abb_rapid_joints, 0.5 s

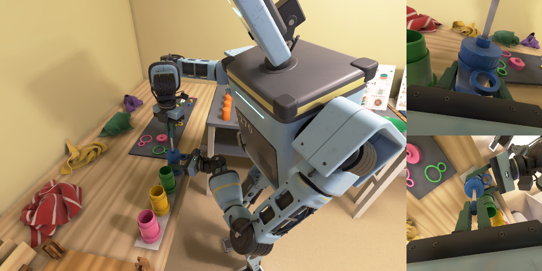R joints 101 49 -78 130 92 -98 39, 356 -188 227, -1 0 -100, -66 75 1, 11. L joints 51 4 -96 99 -46 -61 -97, 357 -187 72, 78 -60 -17, -61 -79 -1, 57. Torso joints 471. Base. Camera 445 464 718, -26 -75 -61, -95 32 1
T_ROB_R: MoveAbsJ [101.5,48.9,-78.0,130.1,91.8,-98.1,39.5], vmax, fine, tool0;
T_ROB_R: g_MoveTo 11.4;
T_ROB_L: MoveAbsJ [51.0,3.9,-96.1,98.6,-45.7,-60.8,-96.6], vmax, fine, tool0;
T_ROB_L: g_MoveTo 57.5;
Set_torso [471.4];
Set_base [0.0,0.0,0.0];

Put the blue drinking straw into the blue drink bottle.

T_ROB_R: MoveAbsJ [95.3,49.6,-84.2,130.3,81.3,-92.0,38.6], vmax, fine, tool0;
T_ROB_R: g_MoveTo 7.5;
T_ROB_L: MoveAbsJ [51.0,3.9,-96.1,98.6,-45.7,-60.8,-96.7], vmax, fine, tool0;
T_ROB_L: g_MoveTo 47.6;
Set_base [-0.1,0.2,0.0];
